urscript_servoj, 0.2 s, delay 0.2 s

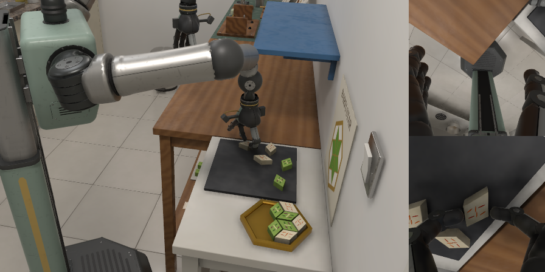R joints 103 22 -116 84 -70 11 62, 599 -147 27, 4 -2 -100, 0 100 -2, 32, tips 0 -26 129, 23 103 129, 0 24 131, -23 102 129. L joints 141 23 -117 108 -72 42 -100, 473 109 272, 0 0 -100, 0 -100 0, 126, tips 0 76 145, 23 -74 147, 0 -74 147, -23 -74 147. Torso joints 687. Base. Camera 34 -1141 741, 32 79 -52, 93 -37 2
servoj([1.7908, 0.3923, -2.0175, 1.4717, -1.2220, 0.1884, 1.0789]) # right
rq_move(190) # right
set_thumb([0.000, -0.026, 0.129]) # right
set_index([0.023, 0.103, 0.129]) # right
set_middle([0.000, 0.024, 0.131]) # right
set_ring([-0.023, 0.102, 0.129]) # right
servoj([2.4564, 0.4070, -2.0441, 1.8828, -1.2516, 0.7351, -1.7418]) # left
rq_move(0) # left
set_thumb([0.000, 0.076, 0.145]) # left
set_index([0.023, -0.074, 0.147]) # left
set_middle([0.000, -0.074, 0.147]) # left
set_ring([-0.023, -0.074, 0.147]) # left
set_torso([0.687])
set_base([0.000, 0.000, 0.0000])

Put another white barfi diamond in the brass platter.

servoj([1.7875, 0.3930, -2.0180, 1.4724, -1.2196, 0.1852, 1.0793]) # right
rq_move(208) # right
set_thumb([0.000, -0.023, 0.128]) # right
set_index([0.023, 0.101, 0.131]) # right
set_middle([0.000, 0.018, 0.129]) # right
set_ring([-0.023, 0.100, 0.131]) # right
set_base([0.000, 0.000, 0.0004])
